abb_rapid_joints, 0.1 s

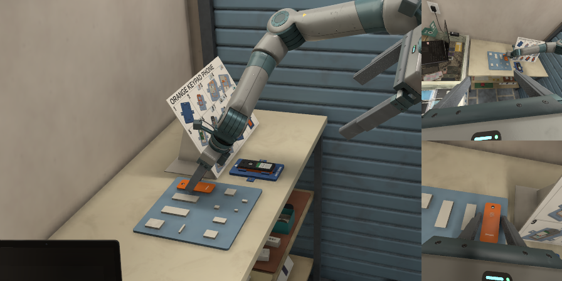R joints 72 55 -110 86 39 -54 -79, 674 -527 880, 41 -35 -84, -65 -76 0, 59. L joints 69 43 -32 133 -91 87 50, 515 110 1360, 38 -65 -66, -61 -71 34, 128. Torso joints 876. Base. Camera 996 878 1757, -24 -86 -46, -95 30 -8
T_ROB_R: MoveAbsJ [72.3,54.9,-110.4,86.4,39.3,-54.2,-78.8], vmax, fine, tool0;
T_ROB_R: g_MoveTo 58.9;
T_ROB_L: MoveAbsJ [69.0,43.5,-31.5,133.5,-91.3,87.5,49.7], vmax, fine, tool0;
T_ROB_L: g_MoveTo 128.0;
Set_torso [876.2];
Set_base [0.0,0.0,0.0];

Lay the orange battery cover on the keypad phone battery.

T_ROB_R: MoveAbsJ [72.2,54.8,-110.4,86.1,39.4,-54.0,-78.9], vmax, fine, tool0;
T_ROB_R: g_MoveTo 45.9;
